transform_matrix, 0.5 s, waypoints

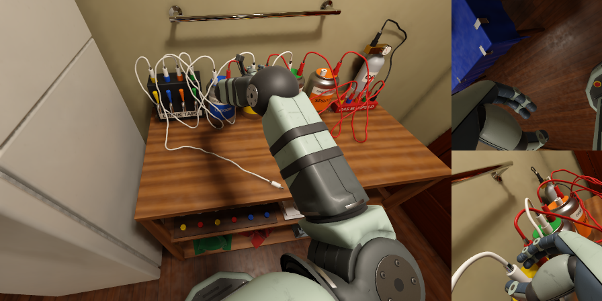R 703 -465 229, 94 -33 -12, -34 -93 -10, 27, tips 13 20 104, 20 58 105, 5 60 105, -8 34 56. L 119 438 252, -32 -70 -63, 40 -71 58, 26, tips 13 -20 104, 20 -59 105, 5 -59 105, -8 -34 56. Base. Head -27 50. Camera 122 -35 583, 57 -30 -77, -46 -89 0
right matrix: 0.080 -0.341 0.937 0.703 -0.140 -0.934 -0.328 -0.465 0.987 -0.105 -0.122 0.229; gripper: 0.027; thumb: 0.013 0.020 0.104; index: 0.020 0.058 0.105; middle: 0.005 0.060 0.105; ring: -0.008 0.034 0.056
left matrix: 0.858 0.402 -0.321 0.119 0.068 -0.707 -0.704 0.438 -0.510 0.582 -0.634 0.252; gripper: 0.026; thumb: 0.013 -0.020 0.104; index: 0.020 -0.059 0.105; middle: 0.005 -0.059 0.105; ring: -0.008 -0.034 0.056
base: 0.000 0.000 0.000
head: -0.480 0.872

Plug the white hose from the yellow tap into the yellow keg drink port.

right matrix: 0.091 -0.334 0.938 0.705 -0.033 -0.943 -0.332 -0.464 0.995 -0.001 -0.096 0.235; gripper: 0.026; thumb: 0.013 0.019 0.104; middle: 0.005 0.058 0.106
left matrix: 0.857 0.402 -0.321 0.120 0.068 -0.707 -0.704 0.438 -0.510 0.582 -0.633 0.252; thumb: 0.013 -0.019 0.104
head: -0.479 0.872
